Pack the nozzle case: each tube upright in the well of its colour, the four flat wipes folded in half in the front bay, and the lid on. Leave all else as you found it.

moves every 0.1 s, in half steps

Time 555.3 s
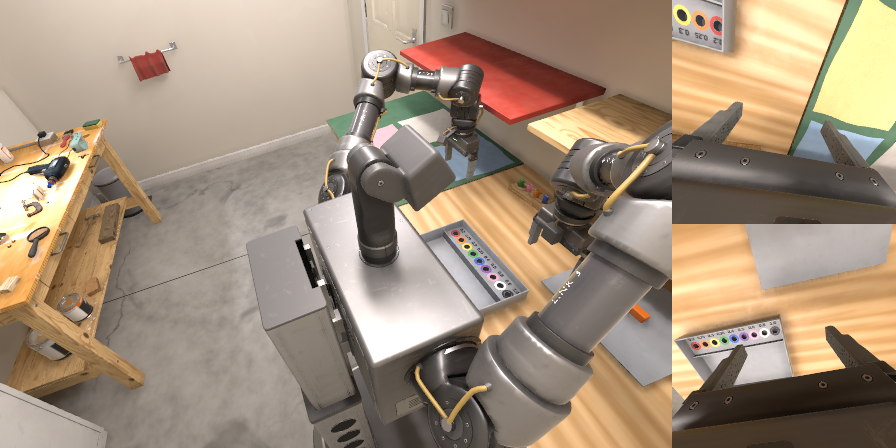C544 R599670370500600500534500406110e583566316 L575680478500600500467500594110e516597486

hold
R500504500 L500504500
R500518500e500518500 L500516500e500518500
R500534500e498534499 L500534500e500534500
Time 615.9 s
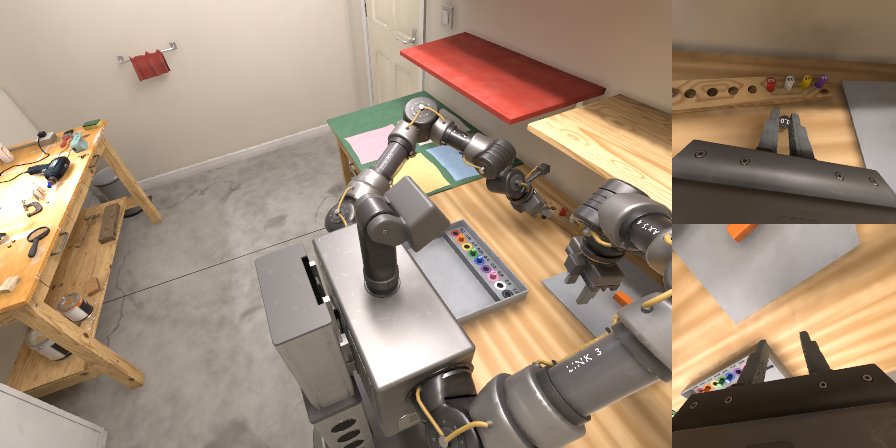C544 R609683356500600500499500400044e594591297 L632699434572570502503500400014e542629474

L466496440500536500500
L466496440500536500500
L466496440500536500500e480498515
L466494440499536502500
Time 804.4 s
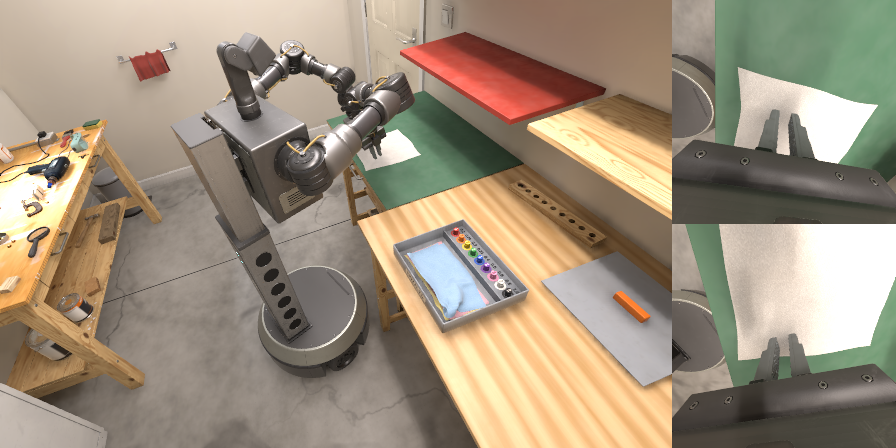C544 R513710556517598511587480545015e527618499 L501710595519598506592480533015e438615613

R521496499495520506500e492480504 L521494506498504509500
R520494501497518508500 L521494506495504509500
R518494499497518508500 L521494506497504508500
R516496500496514505500 L516496505498502506500
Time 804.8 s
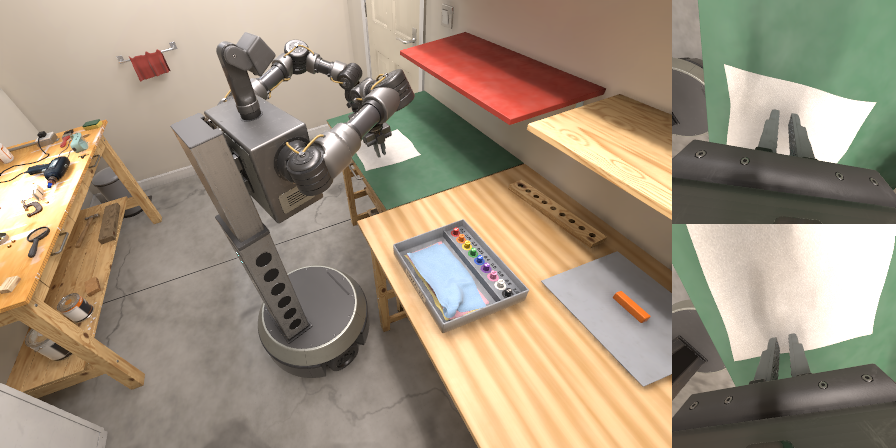C544 R517709556512599505593487533015e527616500 L505709597513599503594487530015e443614610

R510498500499508502500 L510496503499502504500
R503498500500504500500
hold
hold
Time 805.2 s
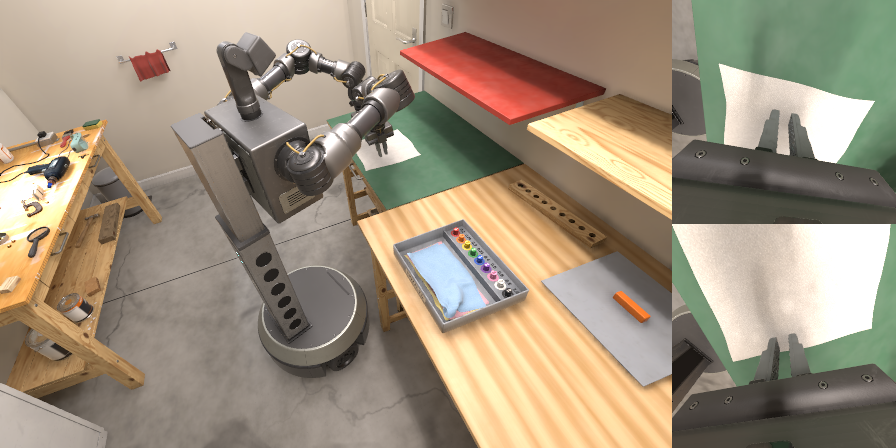C544 R519708556512599504595487529015e527616500 L507708597511599503595489529015e444614608

hold
R506500502500500503525 L506500499499500502525
R513502503498500506500 L513502503498500506500
R526504506497500510500 L526504506498500512500
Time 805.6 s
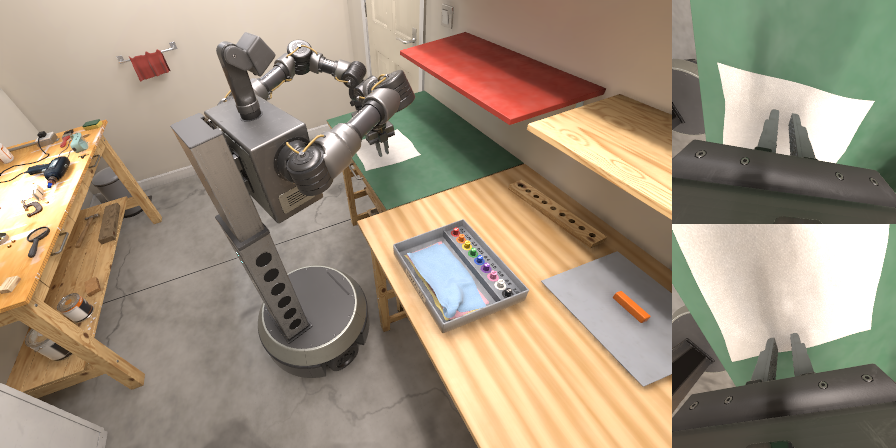C544 R519708556511599504595489529020e527617499 L507708597510599502595490530016e446615607

R535506507496500515500 L535508507496500515500
R533516506496500515500 L533516506496500512500
R523526506497500510500 L523524506498500509500
R511528506 L512528507499502504500
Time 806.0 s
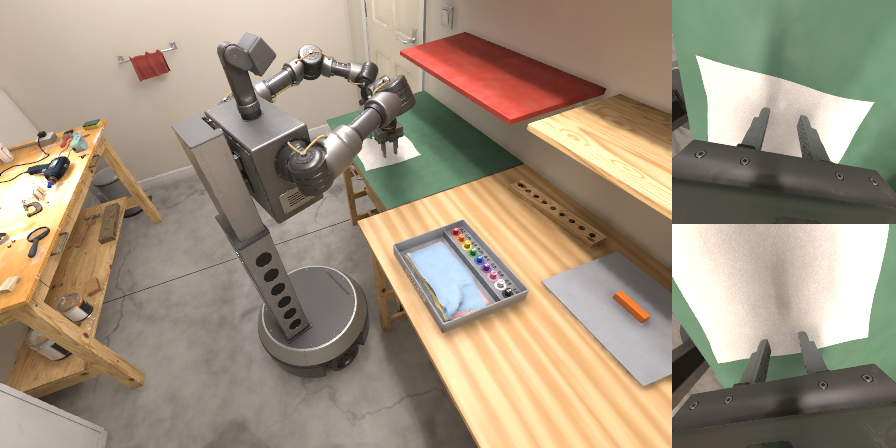C544 R527712558500600501596500529040e527621500 L514712599500600499595500530040e456619598

R502526504500502500500 L505526504
R499520502 L502520501
R502512501 L502514501
R502506501
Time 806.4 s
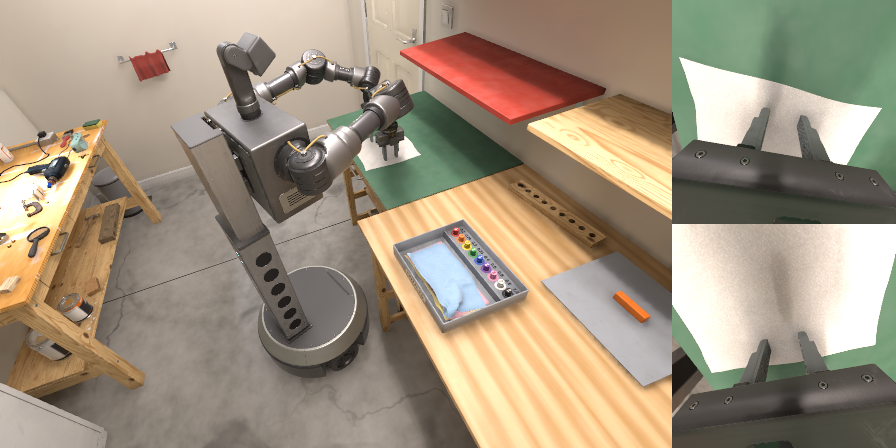C544 R527716558500600500596500528040e527624501 L515716599500600499596500529040e458622596

hold
hold
hold
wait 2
L500502500
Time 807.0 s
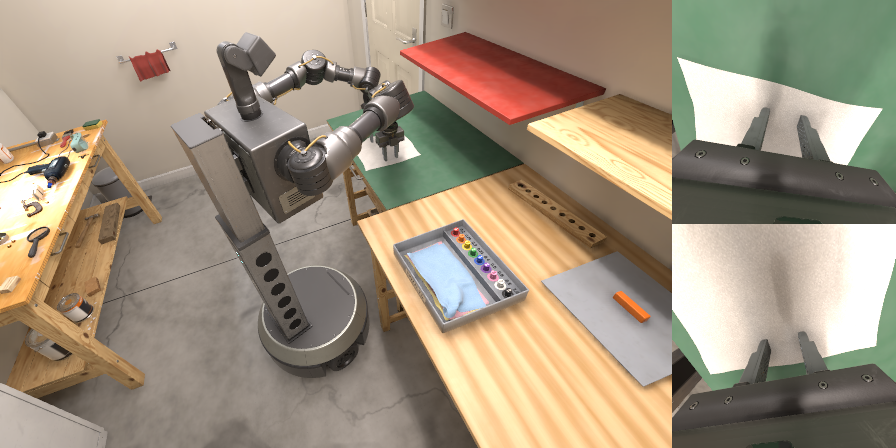C544 R527716559500600501596500528040e527624501 L515716599500600499596500529040e458622596

R498502499 L500504500
R500504500 L500504500
R500504500 L500504500
R500506500
L500506500
R500504500
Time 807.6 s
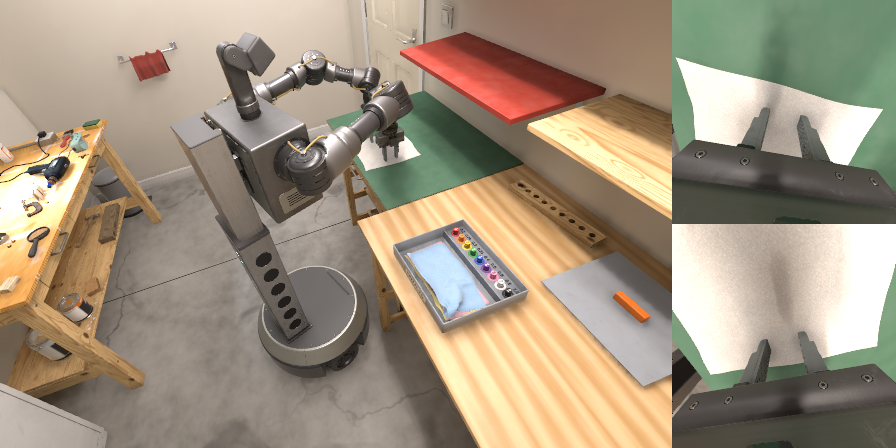C544 R527717558500600501596500528040e527624501 L515717600500600499596500529040e458623596

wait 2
R500504500500500500490 L500504500500500500490
R500504500500500500490 L500504500500500500490
R500504500500500500490 L500504500500500500490
L500504500500500500490
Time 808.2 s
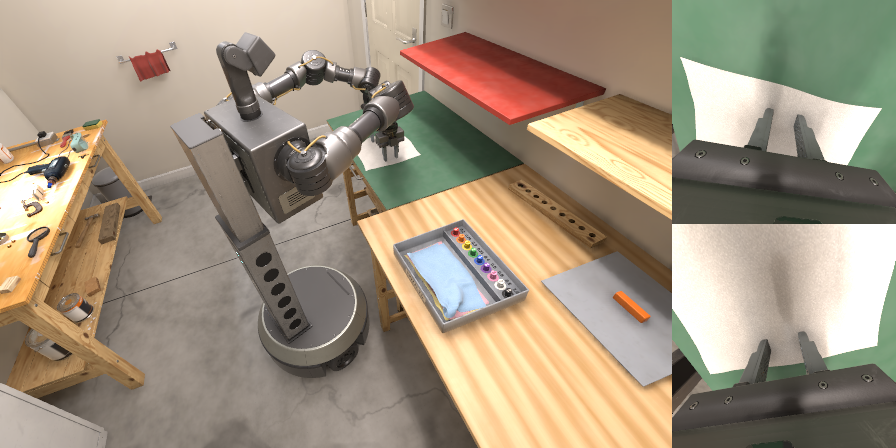C544 R527717558500600501596500528039e527624501 L515717599500600500596500529030e458623596

R500504500500500500490 L500504500500500500490
R503504500500500500490 L500504500500500500490
R503504500500500500490 L500506500500500500490
R502504501500500500490 L500504500500500500490
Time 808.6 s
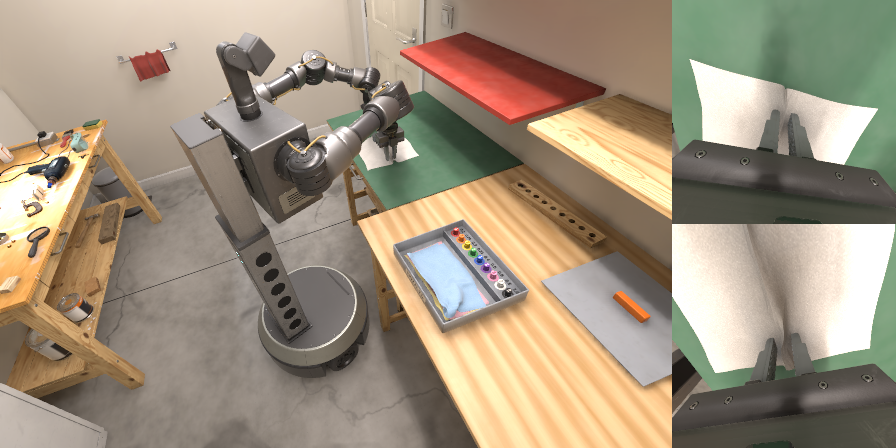C544 R527717558500600501596500528021e527625501 L515717599500600500596500529012e458623596

R500504500500500500490 L502504501500500500494
R500504500500500500491 L502504501499500502494
R500506500500500500494
R500504500500500500495 L503506500
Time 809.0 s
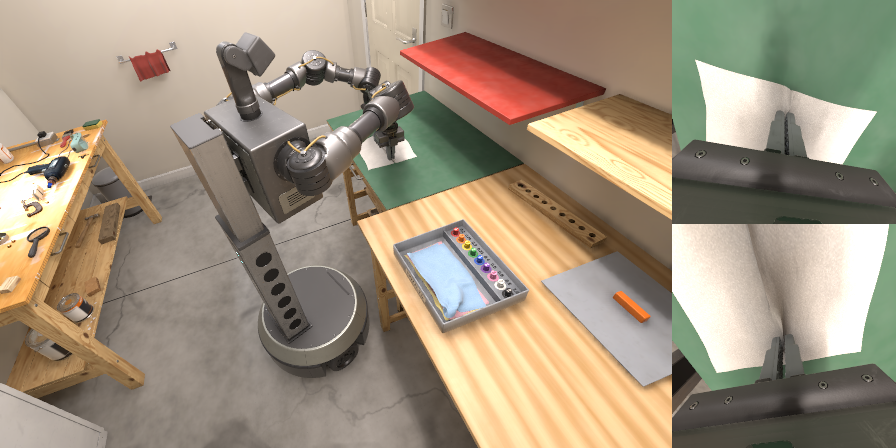C544 R527716559500600501596500528005e527624501 L515717599499600499596501529002e458623596

hold
hold
L502504501
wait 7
L503506500
R501506498
L502504501
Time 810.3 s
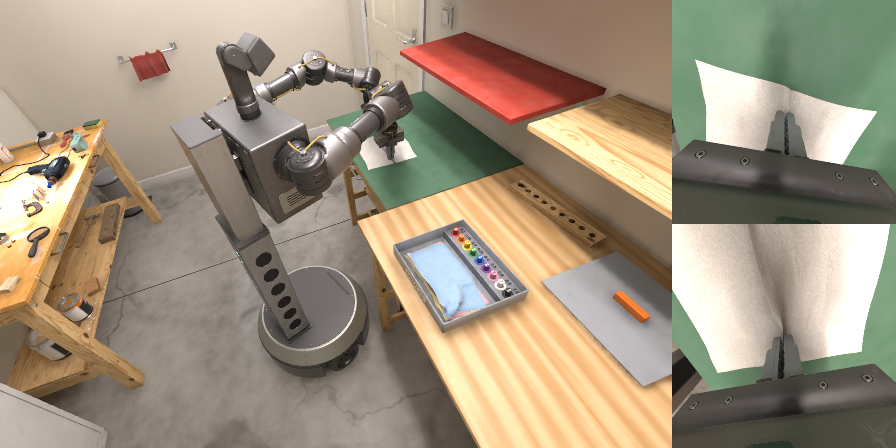C544 R527716559500600501596500528004e527624501 L515717599499600499596501529002e459623596

hold
R501504498
hold
L503506500
hold
R501506498 L502504501
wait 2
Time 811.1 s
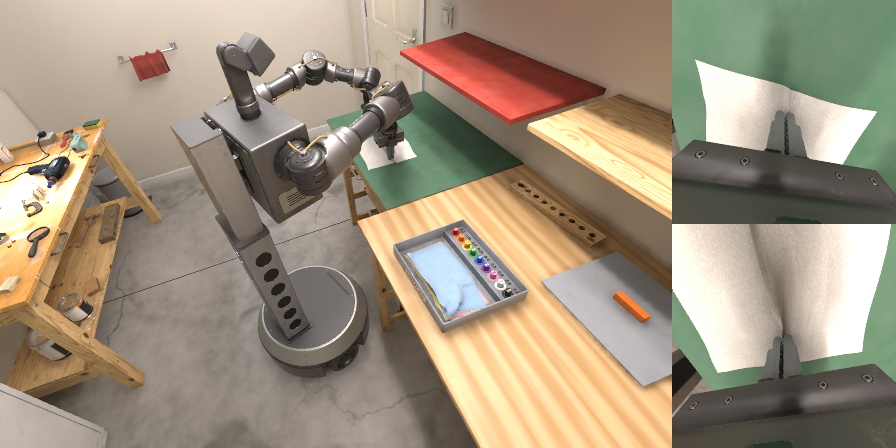C544 R527717558500600501596500528002e527625501 L515717599499600499596501529002e458623596

hold
hold
R503504500
L503506500
hold
R503506500
L502504501
hold
R503504500
L503506500
hold
hold
L502504501
R503506500
hold
R503504500
L503506500
hold
hold
R503506500
L502504501
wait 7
R503504500
R503502500 L503500500
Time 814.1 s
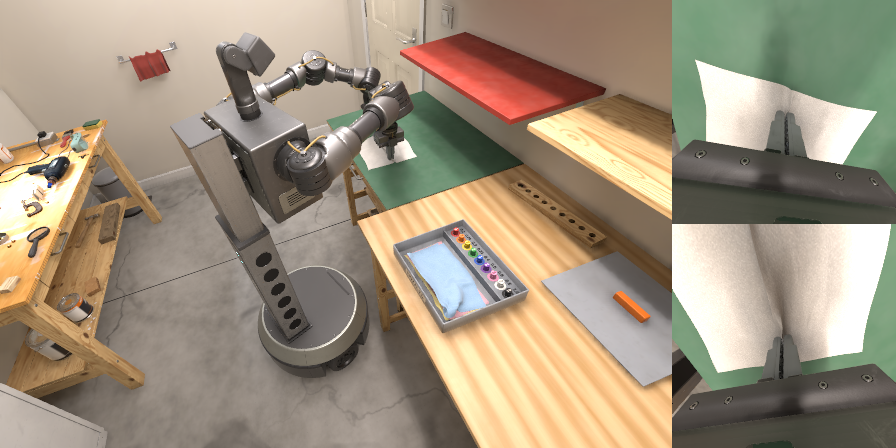C544 R527717558500600501596500528002e527625501 L515717599499600499596501529002e458623596

R503496500 L503496500
R503486500 L501486498
R501476498500498500495 L500474497
R500466497 L498464499
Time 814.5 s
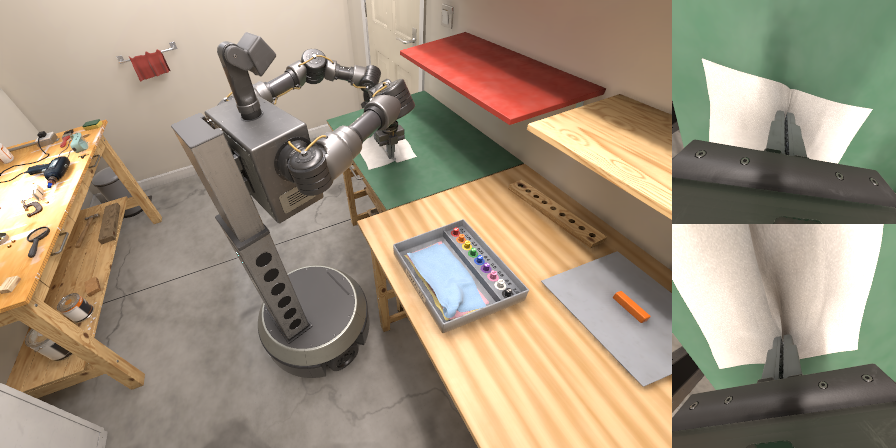C544 R527714558500600501596500529002e527623500 L515714599499600499596501529002e458621596

R500456497 L498456499500498500500
R502446497 L500446497
R502442497 L499442494
R501436496500498500500e494444495 L498436496500498500500
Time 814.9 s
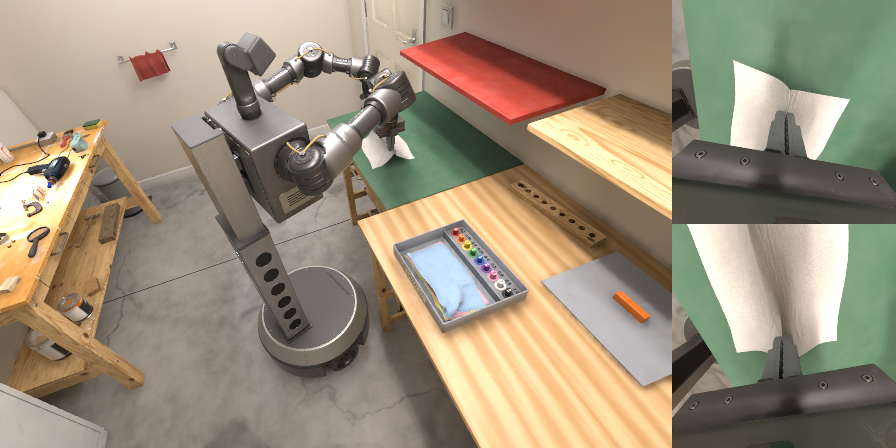C544 R527703558500600501596500529002e528616499 L515703599500600499595501530002e457614596

R500436497e489438494 L498438496
R501436496498498499500 L498438496
R502440494500498500500 L501438493500498500500
R506444489500494500500e497454485 L500444487500494500500e494454488
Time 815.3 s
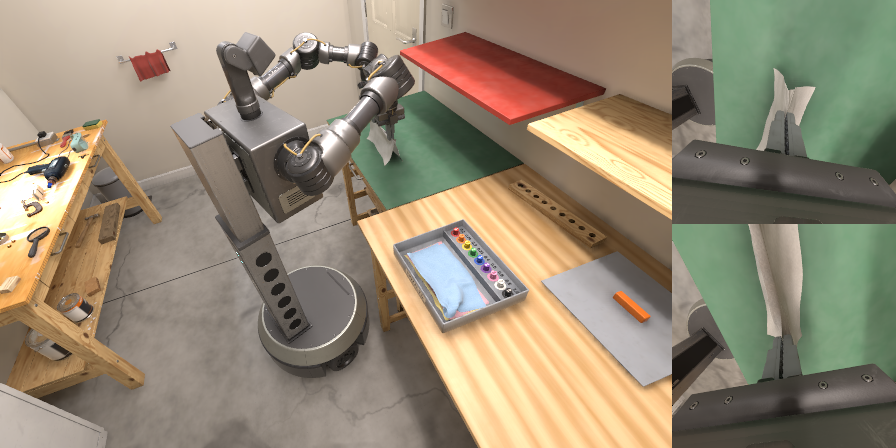C544 R527691557500600500595499531002e526604497 L515691598500600499595500531002e455605595

R511452483500490500500e498448480 L497452478500490500500e493454487
R517460472500486500500e507454472 L495458465500486500500e493462489
R519468464500482500500 L495468455500482500500e493468489
R523472462499480502500 L495474448500480500500e496468486
